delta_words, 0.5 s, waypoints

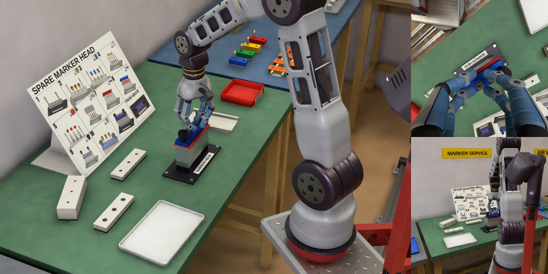R -34 927 1442, 1 100 -1, -85 0 -53, 11, tips 19 -12 147, 18 15 147, -18 15 147, -18 -15 147. Base. Camera 1078, 0 56 83, 100 0 0

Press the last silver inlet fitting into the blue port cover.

R right 0 close 11t500508500i500491500m500491500r500509500 B500500500
